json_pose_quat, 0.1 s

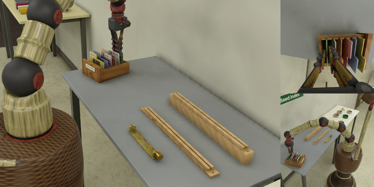R 784 88 124, 0 -1 -100, -94 34 -1, 12. Base. Camera -656 -765 775, 79 39 -48, 46 -89 4
{"arm": {"position": [0.784, 0.088, 0.124], "rotation": [0.002, 0.576, -0.818, 0.007], "gripper": 0.012}, "base": [0.000, 0.000, 0.000]}

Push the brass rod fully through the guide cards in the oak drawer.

{"arm": {"position": [0.774, 0.079, 0.153]}}
